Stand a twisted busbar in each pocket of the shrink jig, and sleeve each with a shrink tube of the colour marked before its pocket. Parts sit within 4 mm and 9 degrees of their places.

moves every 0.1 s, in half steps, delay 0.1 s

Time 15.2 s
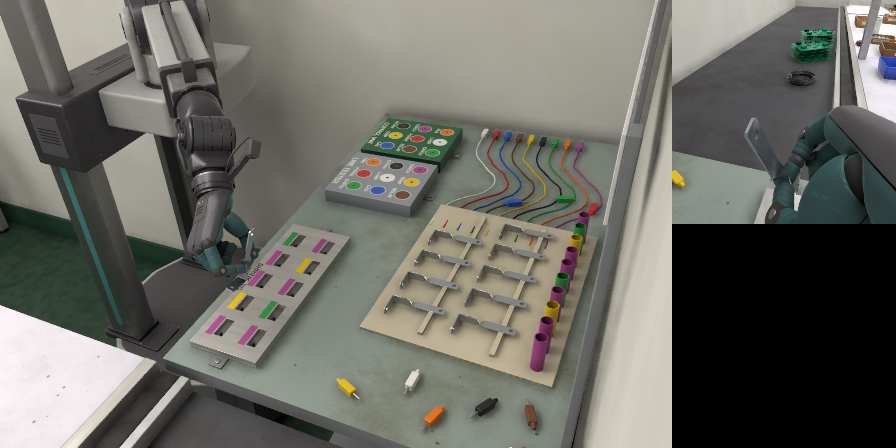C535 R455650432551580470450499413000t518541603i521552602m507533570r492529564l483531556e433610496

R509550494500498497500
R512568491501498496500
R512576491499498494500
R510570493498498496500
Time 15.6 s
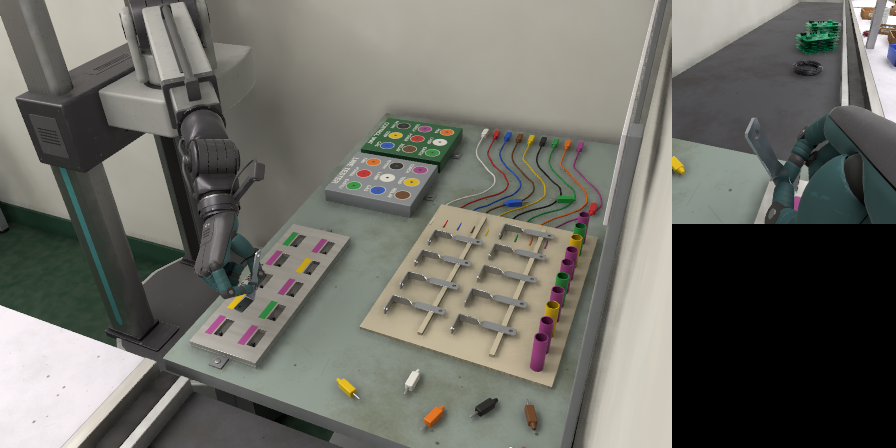C535 R457664430554579470452500412000t518541603i521552602m507533570r492529564l483531556e433621494

R509556494500498497500
R508536496
R504520498500498500500
R503510500
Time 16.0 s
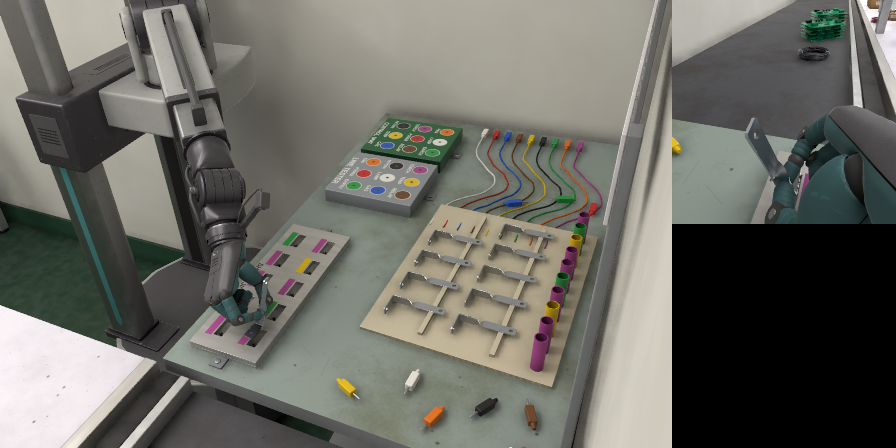C535 R459673429556578471453500412000t518541603i521552602m507533570r492529564l483531556e433629492

hold
hold
hold
R500504500502502501500
R500508500503502502500
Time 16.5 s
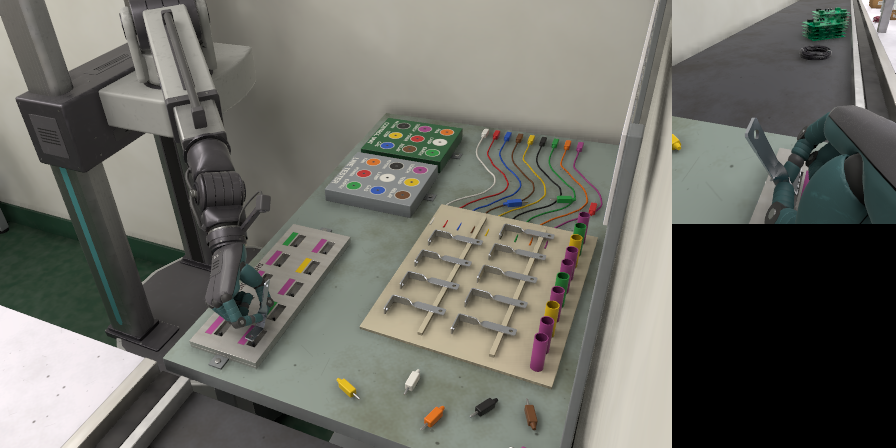C535 R459673429555578471453501412000t518541603i521552602m507533570r492529564l483531556e433630492

R503512500
R503510500
R504506498
R504502498
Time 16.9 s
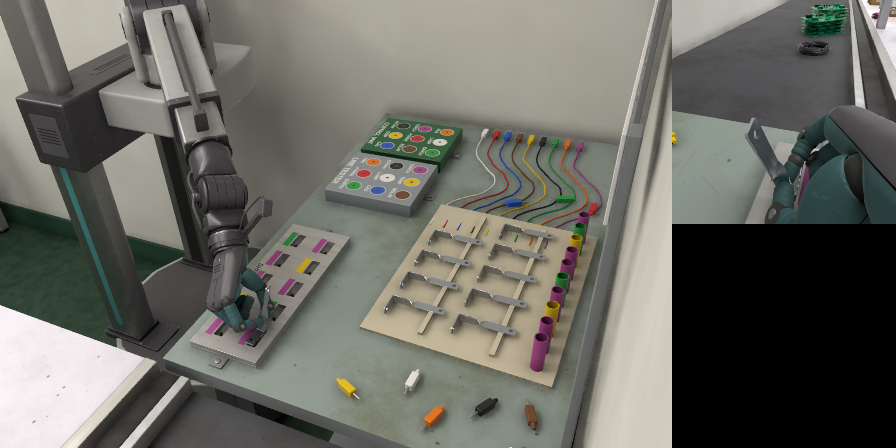C535 R459675429555579472453501412000t518541603i521552602m507533570r492529564l483531556e434631492

R507500498
R507500498
R506502499
R503504502
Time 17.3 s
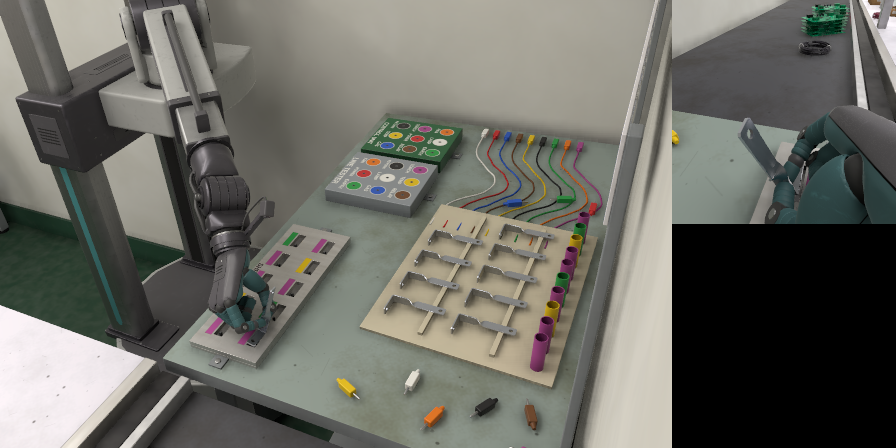C535 R460676429555579472453501412000t518541603i521552602m507533570r492529564l483531556e435631492

R504504505500500497500
R505502506
R502502504505502494500
R500504500512504491500
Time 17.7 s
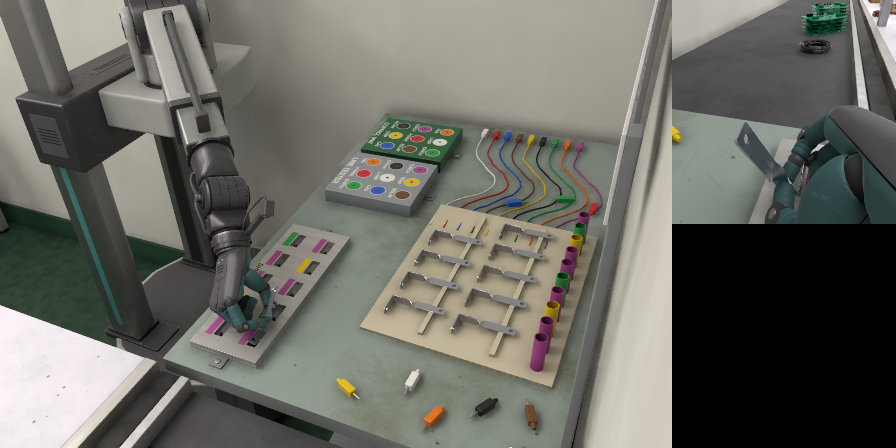C535 R460676430557577472452504412000t518541603i521552602m507533570r492529564l483531556e434631492

R498504499516504492500
R498504499516504495500
R496504499513502500500t504511493
R494504498510500503500
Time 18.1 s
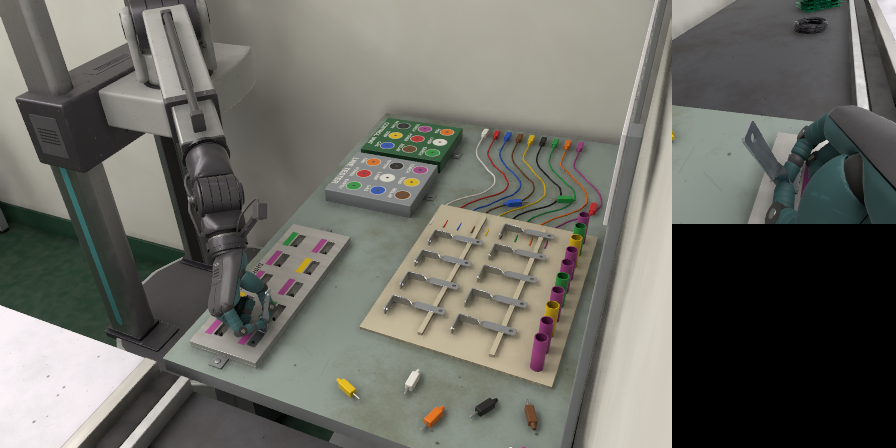C535 R459677430559578480450515415000t519541603i521552602m507533570r492529564l483531556e433629489

R496502499506500505500
hold
hold
Rt502509495i500493496
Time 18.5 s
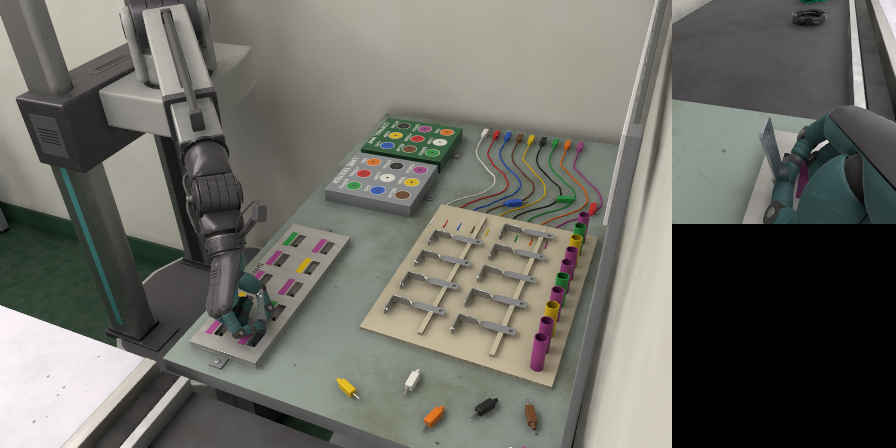C535 R458677430557580481450516415000t519541603i521552602m507533570r492528564l483531556e433628488

Rt501503498i500498499r500500499
Rt500499500i500501500r500500501l500500501
Rr499500500l499500500
Ri500501500r500500499l501500500
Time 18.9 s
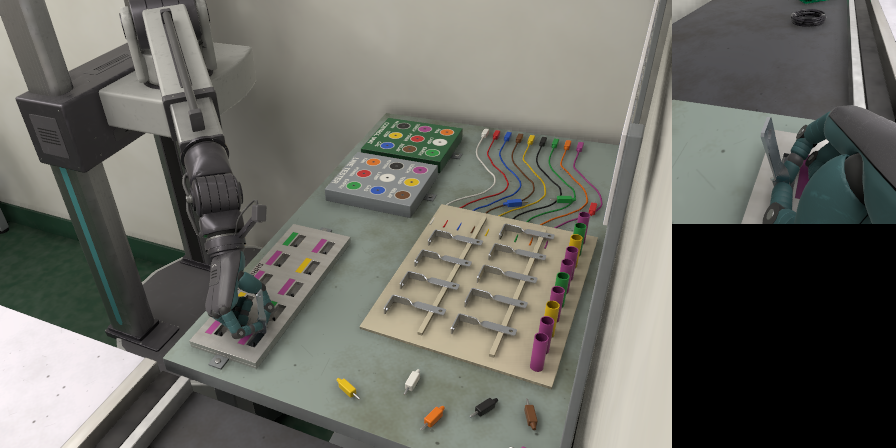C535 R458677430557580481450516415000t519539604i521553603m507533570r492528564l482530556e433628488

Rt501499500r500500499l501500500
Rt501497500i500502501
R503502500t499492500i499508502m500500505r500500503l500500504
Rt499490501i498511502m499501510r500501507l500500509
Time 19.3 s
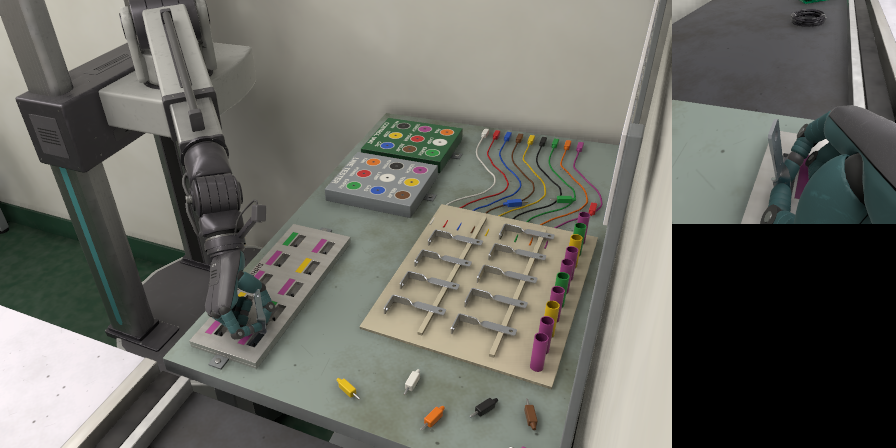C535 R458677430557580481450516415000t519535604i521557604m507533571r492528565l483530557e433628488

Rt499494501i498508501m499502511r499501508l500500506
Rt499499500i498503500m499503510r499504511l500502509
Rm500502507r499504510
R501500498i499500500m500501503r499505510l500501505
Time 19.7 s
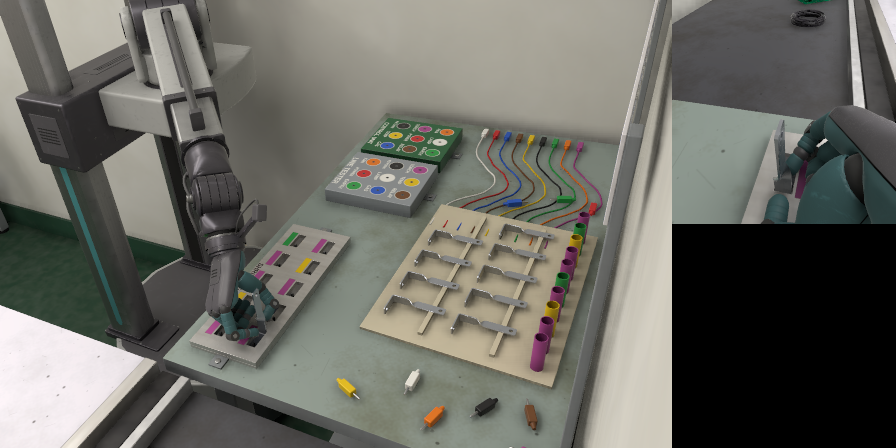C535 R458677430557580481450516415005t518530604i518564605m506535585r491531577l482532568e433628488

R493492502t500501500m500501502r499504508l500501502
R485480503l500501502
R482474507r500500499
R484476505r501498496
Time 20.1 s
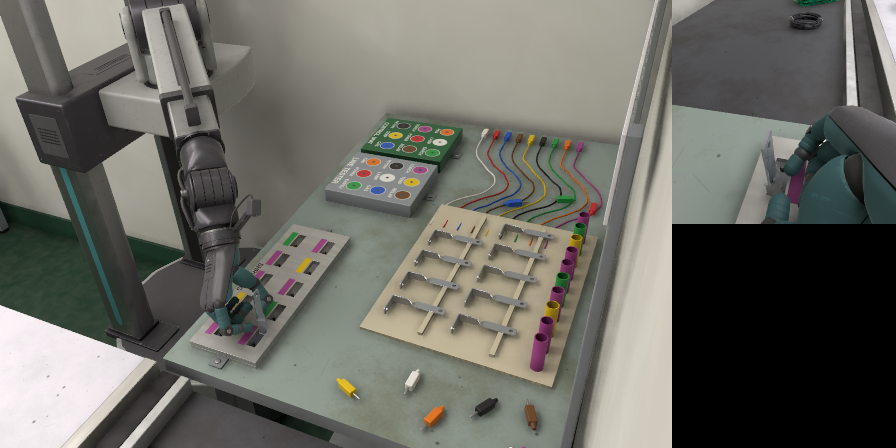C535 R455673431557580481450516415004t518531604i518564605m506536586r491534583l482533570e431625489

R490486503r501498495l500500501
hold
hold
Rr500499499
R503496500
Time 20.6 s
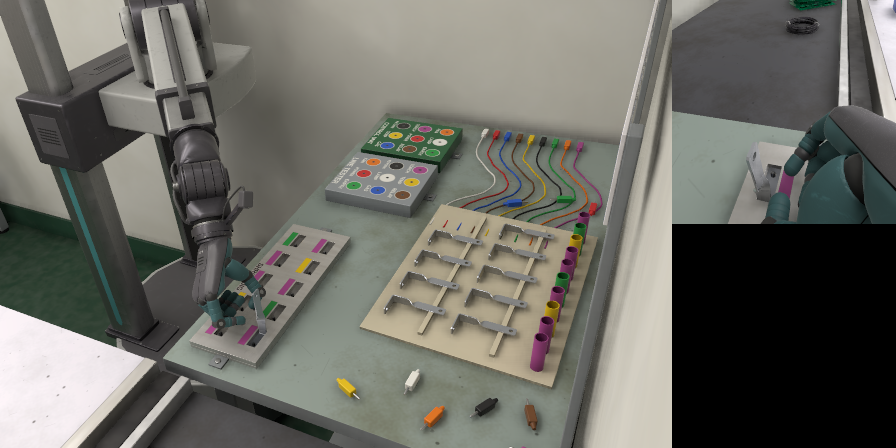C535 R454671431558580481450516415004t518531604i518564605m506536586r492532579l482533570e429624489

R503470500
R502442501
R506426505500500503500
R518422509501498506500
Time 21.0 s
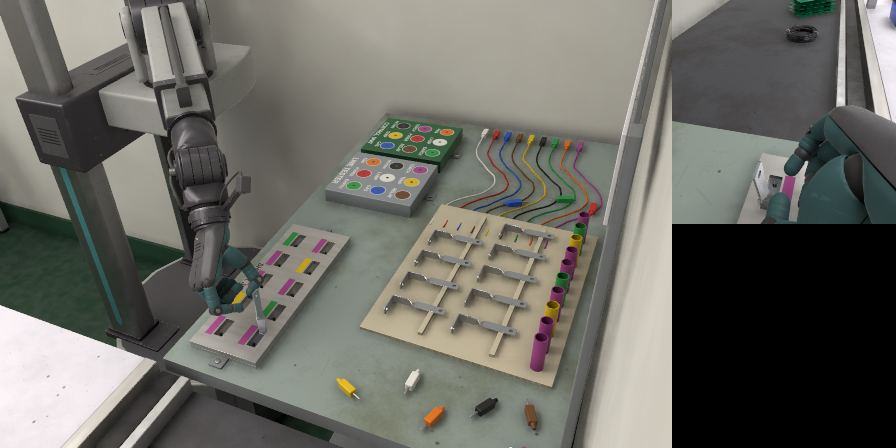C535 R455658432556580481450516415004t518531604i518564605m506536586r492531579l482532570e430614490

R535440520503494512500
R553462533504492521500
R571480542507488528500
R579492548506486532500
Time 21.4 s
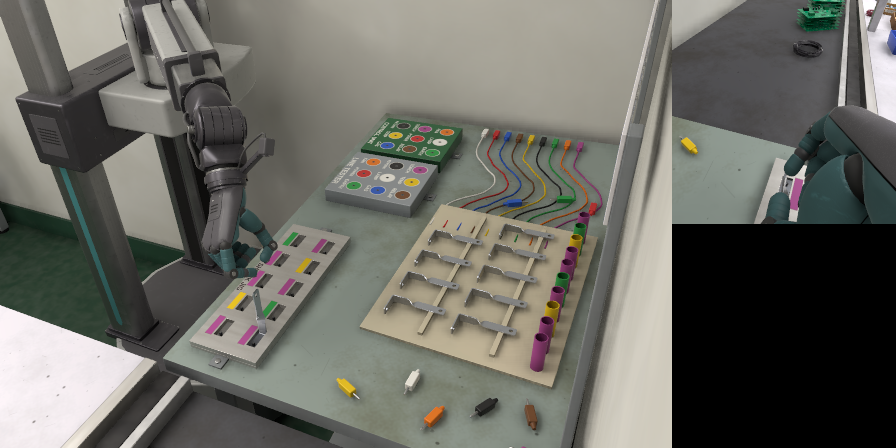C535 R467651440543590488454510412004t518531604i518564605m506536586r492531579l482532570e442604494

R581498549507486533500
R582498550507486533500
R584498549507486533500
R582498550507486533500
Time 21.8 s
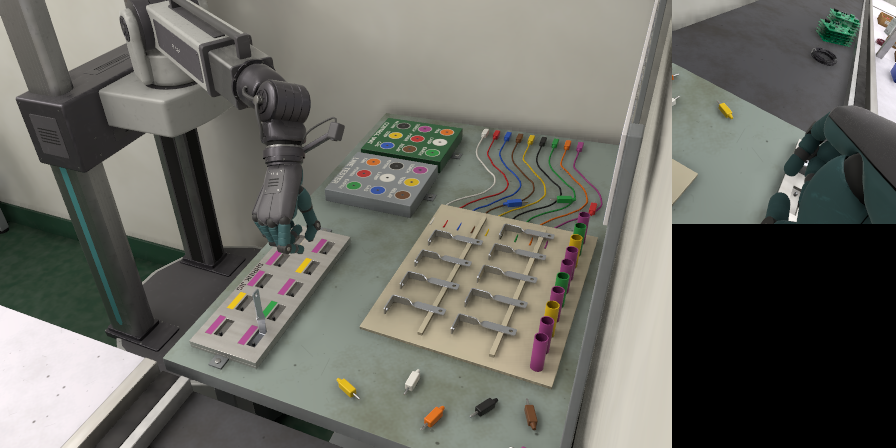C535 R481651450522597495460504408004t518531604i518564605m506536586r492531579l482532570e464601500

R582500550507486533500
R582500550508486532500
R582500550508486532500
R582500550507486533500
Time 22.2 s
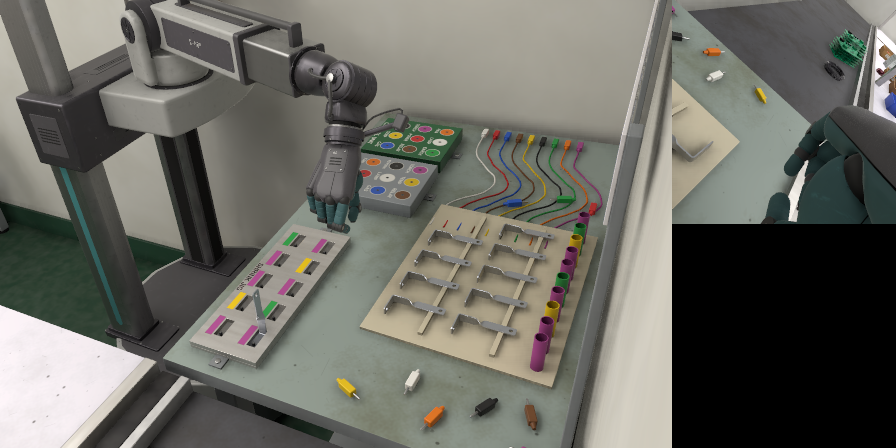C535 R498651462497600501470500405004t518531604i518564605m506536586r492531579l482532570e486600507

R584500552507486533500
R582500550508486532500
R581502552508486532500
R581502552507488533500
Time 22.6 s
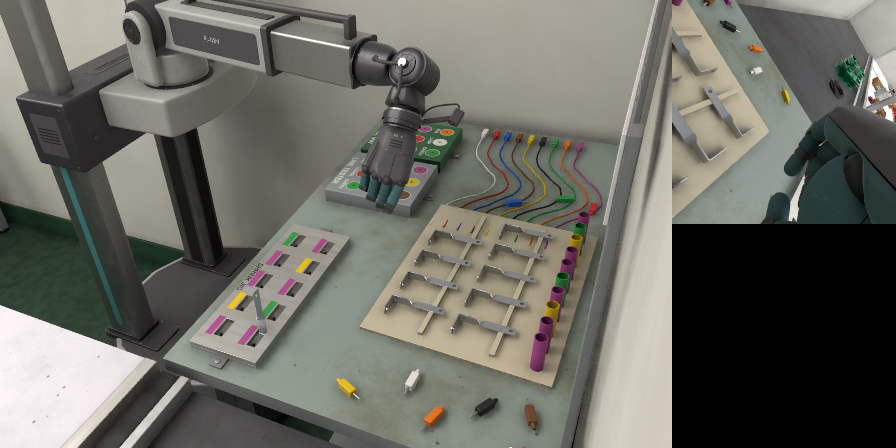C535 R515650474472596504480498402004t518531604i518564605m506536586r492531579l482532570e510601514

R581502549506488532500
R576502546507488530500
R562502540506488525500
R550500533505492519500
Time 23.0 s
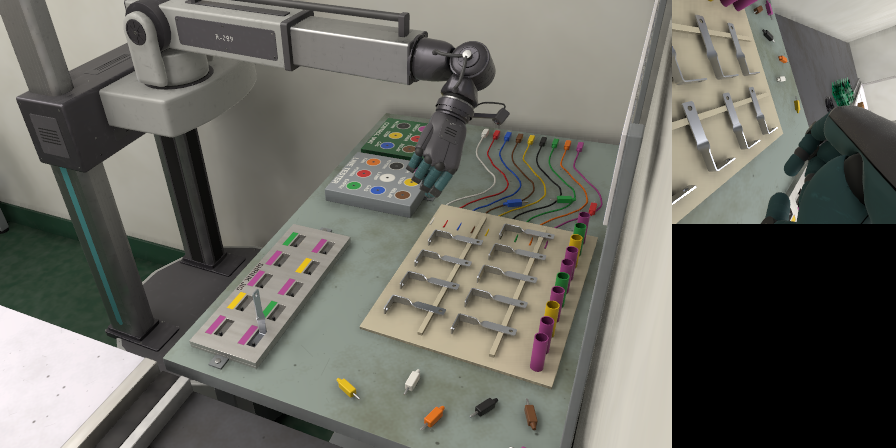C535 R530650484451587504490499401004t518531604i518564605m506536586r492531579l482532570e532604522

R534500521505494514500
R520502510503496510500
R508502503
hold
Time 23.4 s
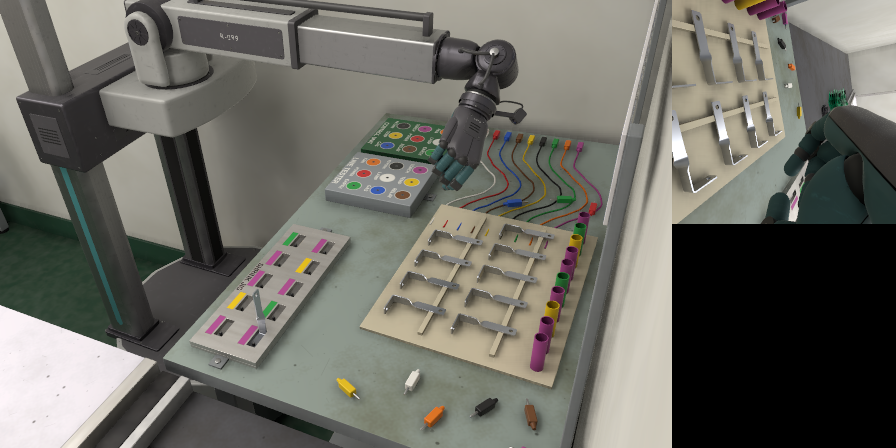C535 R535650488444583504493500400004t518531604i518564605m506536586r492531579l482532570e540606524

hold
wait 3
R497498498
hold
hold
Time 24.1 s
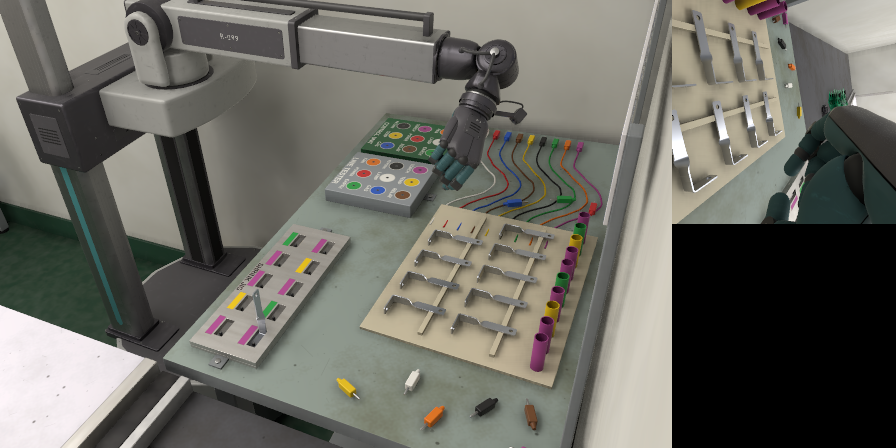C535 R535650488444583504493500400004t518531604i518564605m506536586r492531579l482532570e539605524

hold
R501526498500500503500
R501554498501498508500
R502576497502498514500
R502588497501498516500
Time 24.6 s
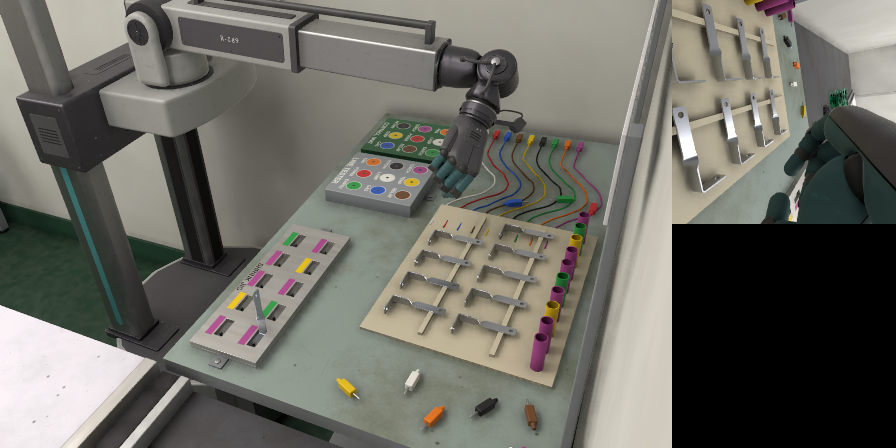C535 R535660487439579504493500400004t518531604i518564605m506536586r492531579l482532570e542615524

R504586498500498513500
R503576500501498511500
R500556500
R498534499500500503500
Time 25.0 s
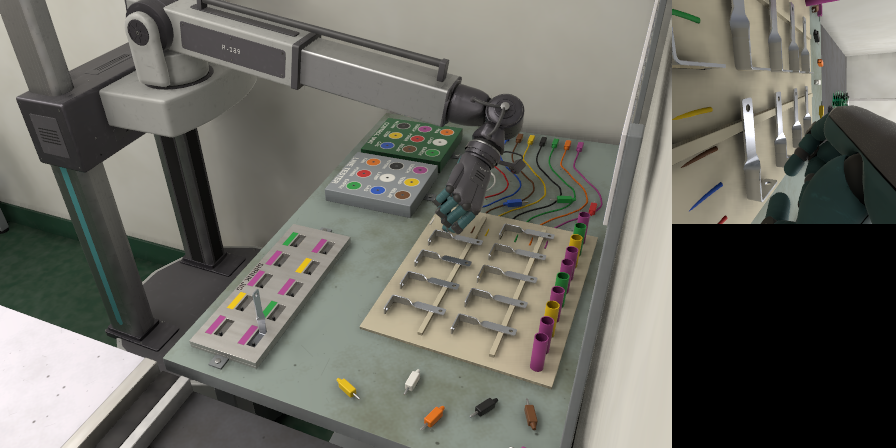C535 R535677487432574504495500400004t518531604i518564605m506536586r492531579l482532570e545632523

R498516499
R501506498
hold
hold
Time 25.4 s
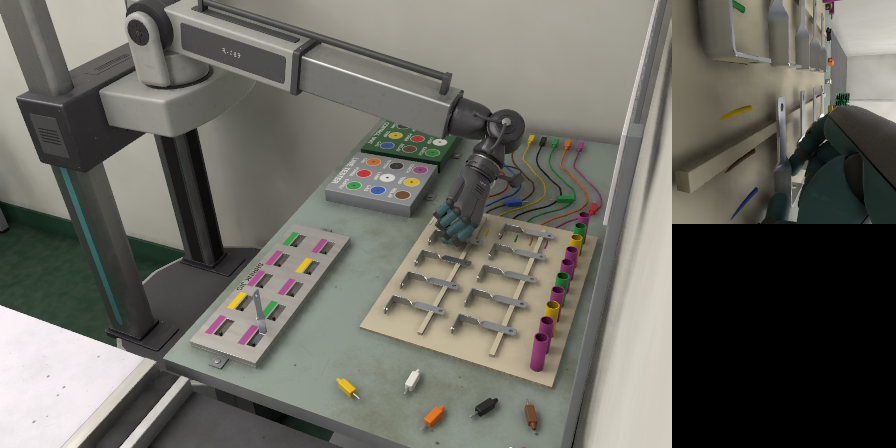C535 R535679487432573504495500400004t518531604i518564605m506536586r492531579l482532570e546634523

hold
Rt500503500i501497499
Rt500505500i501495499
hold
Ri500495499
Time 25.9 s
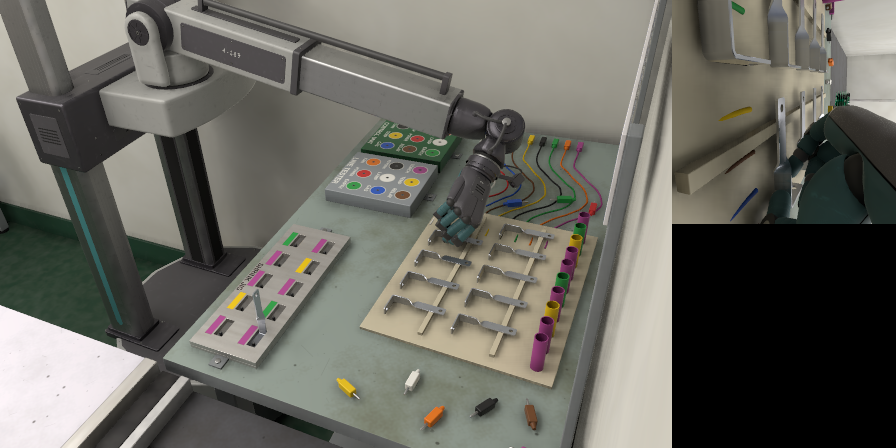C535 R535679487432573504495500400000t518535604i519560604m506536586r492531579l482532570e545634523

Rt500502500i501496499
Ri501496499
Rt500503500i501496499
Rt500503500i500496499
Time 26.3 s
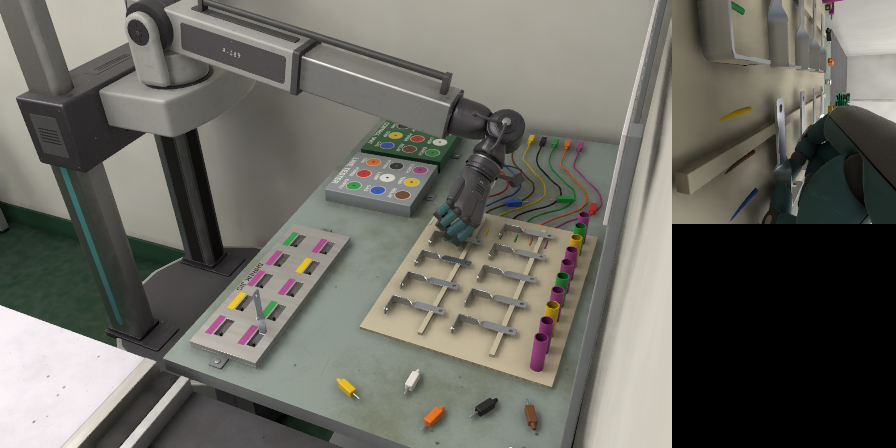C535 R535679487432573504495500400000t518538605i520555603m506536586r492531579l482532570e545634523

Rt500500499i500499500
Rt500504496i500496497m500499498r500499497l501499498
Rt501508494i502493495m500498496r500499496l501499496
Rt501509494i502492494m500498496r500499496l502499496
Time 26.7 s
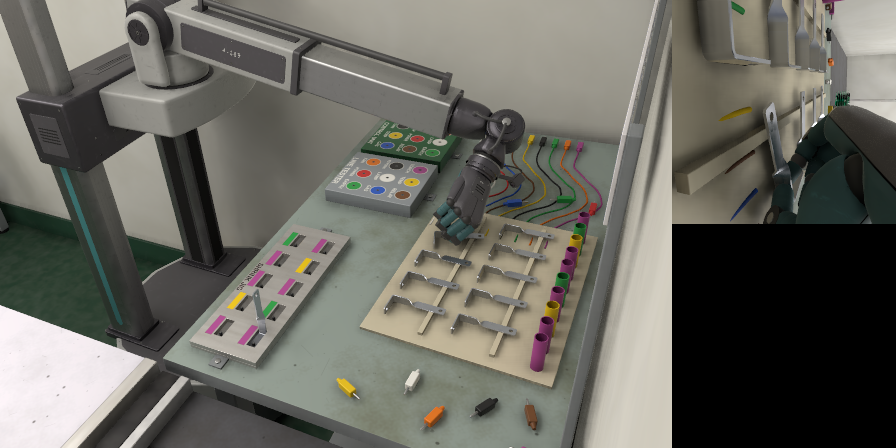C535 R535679487432573504495500400000t518540602i523552601m506535584r492531576l482531567e545634523

Rt501509496i500491495m500498496r500499496l502499496
Rt501510496m501498496r500499496l501499496
Rt502510495i501492495m501499496r500499496l501499496
Rt502511494i501492494m500499496r500499496l501499496
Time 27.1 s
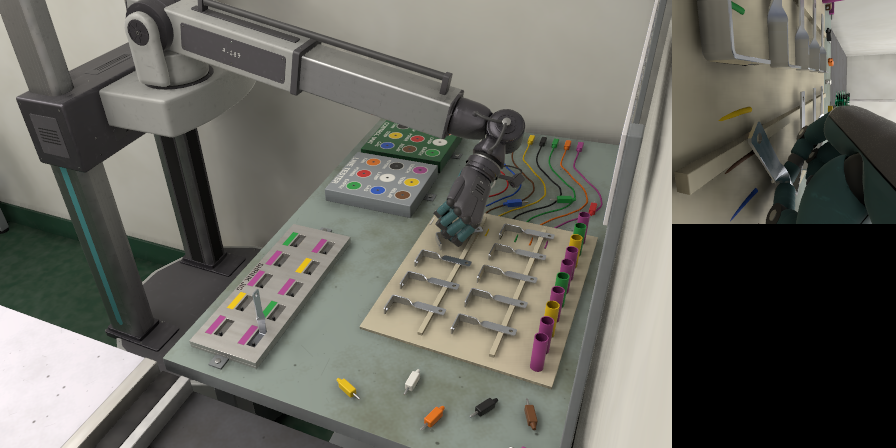C535 R535679487432573504495500400000t517541603i521552602m507533579r492529572l484530563e545634523

Rm500499496r500499496l501500497
R498496499m500499496r500499496l500500498
R498488499m500499496r500499496l500500498
R494472501499502494500
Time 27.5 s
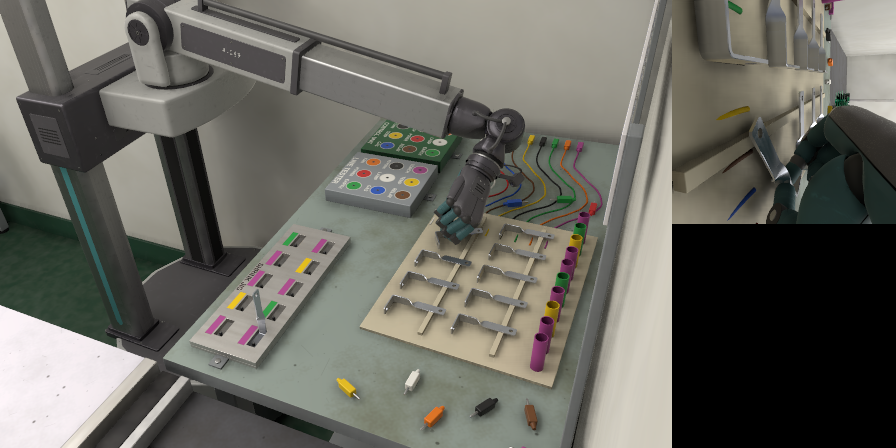C535 R535678487432573504495500400000t517541603i520552602m507532574r492528568l484530559e545633523

R488452506495504486500m500500497r500500496l500501499
R478438506493506480500
R466432502492506471500
R454436490492508468500m500501498r500501497l500501500
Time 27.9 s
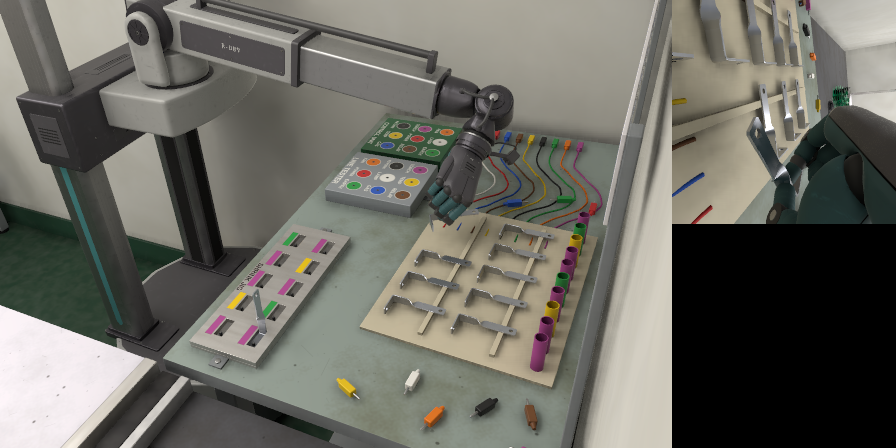C535 R531665488445583502491497401000t517541603i520552602m507532572r492528565l483531557e536619525

R443450476490510467500
R434462462490510467500
R427470457490508467500
R425474453490508467500
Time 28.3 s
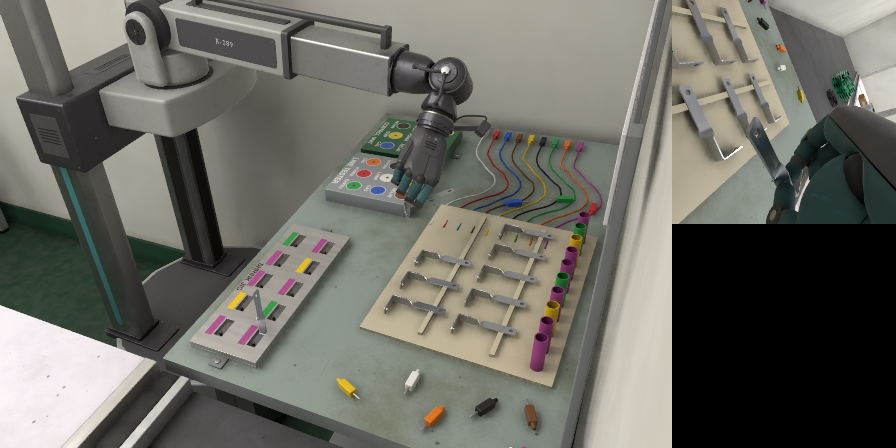C535 R517657481467595499482493402000t517541603i520552602m507533570r492529564l483531557e514608522

R425476453490510467500
R425474453490510467500
R427476454490510467500
R427482454490510467500
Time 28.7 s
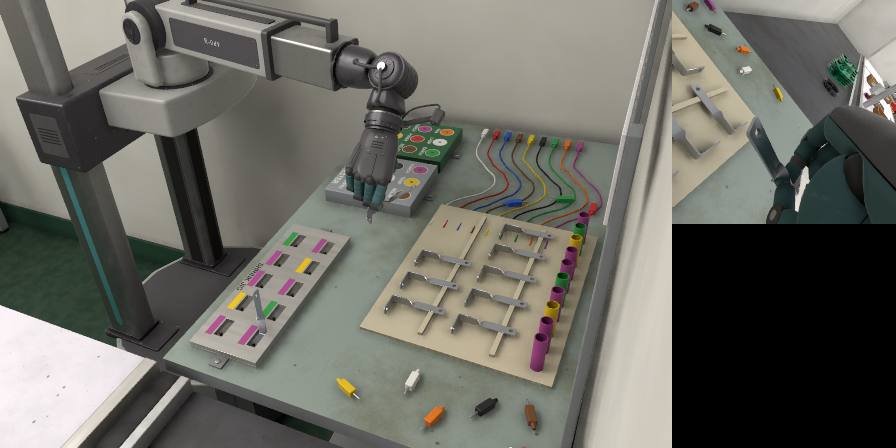C535 R502651471492600494473492404000t517541603i520552602m507533570r492529564l483531557e491603517

R427488454488508466500
R427492454488508466500
R426498456489510469500
R428502455489510469500
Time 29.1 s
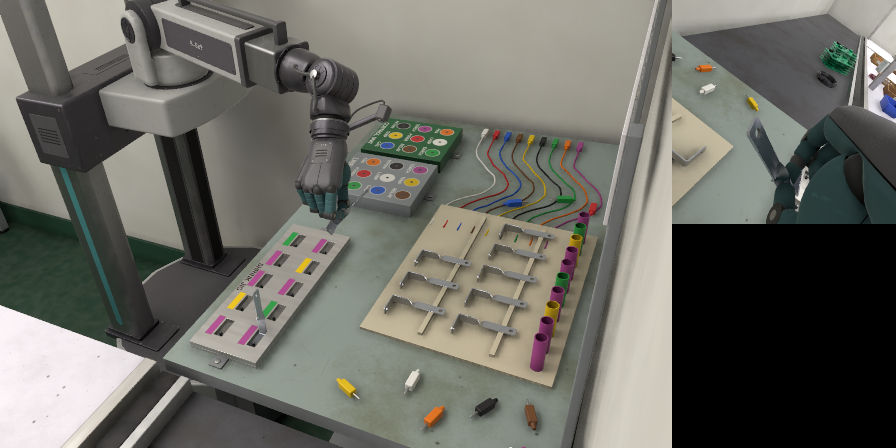C535 R485649459520597485463493407000t517541603i520552602m507533570r492529564l483531557e468602513

R428502455490510467500
R428502455490510467500
R428504455490510467500
R436512459490508470500
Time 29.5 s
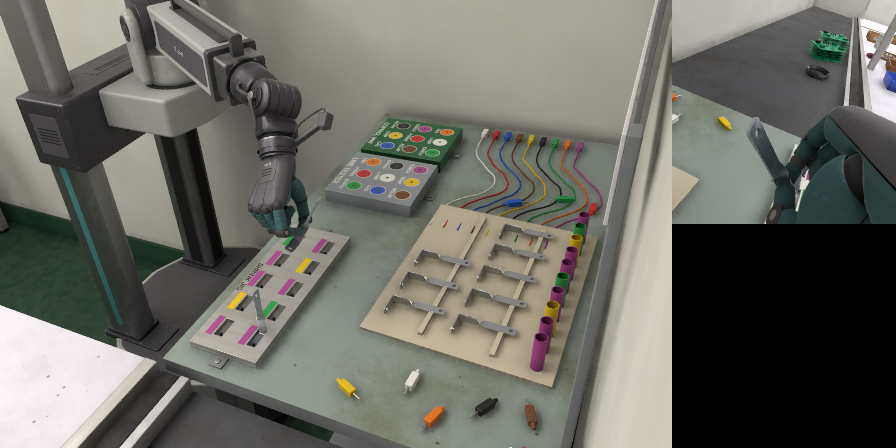C535 R472650450540589477456497410000t517541603i520552602m507533570r492529564l483531557e448606509

R448526466491508476500
R467548474493506482500
R487570485496504489500
R500578490
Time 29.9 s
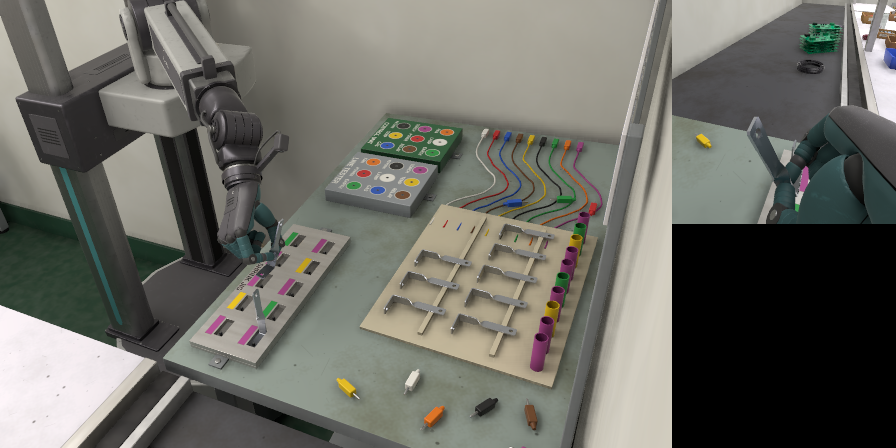C535 R464662444552580471452499412000t517541603i520552602m507533570r492529564l483531557e438617506

R505570494
R507552498
R504532501t504511493
R503516500
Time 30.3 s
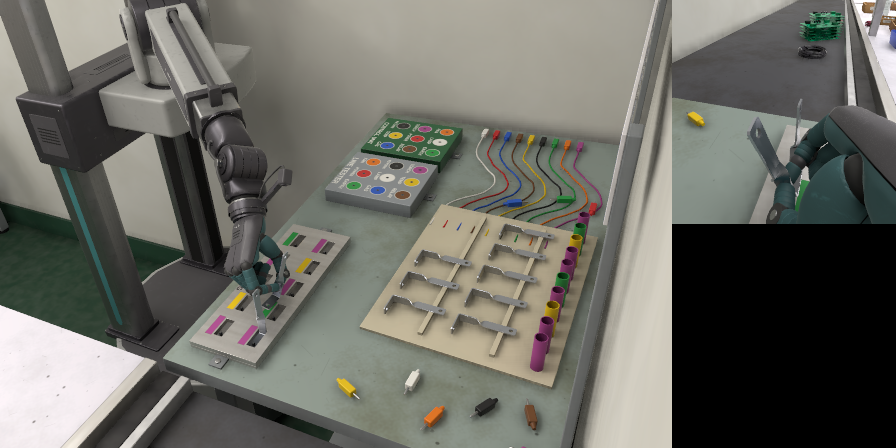C535 R465671443552580471452499412000t517541603i520552602m507533570r492529564l483531557e439626505

R501508498
hold
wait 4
R503500502
hold
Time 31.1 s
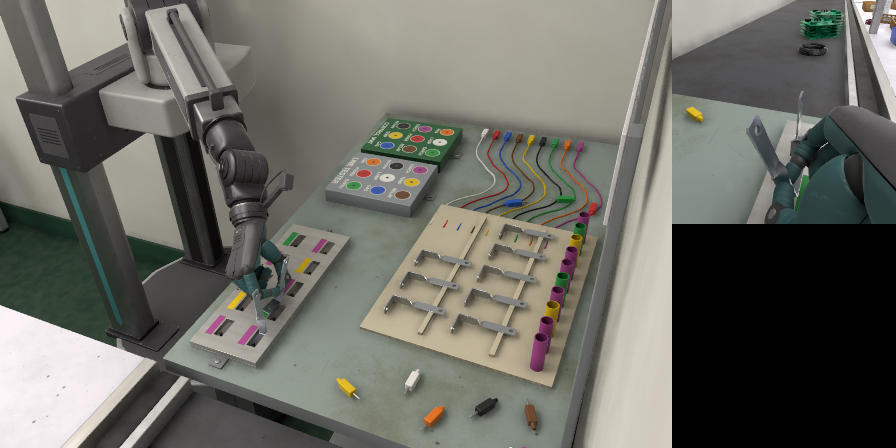C535 R465672443552581471452499412000t518541603i520552602m507533570r492529564l483531557e440627505

hold
hold
R504510498497496498500
R504518498492494497500
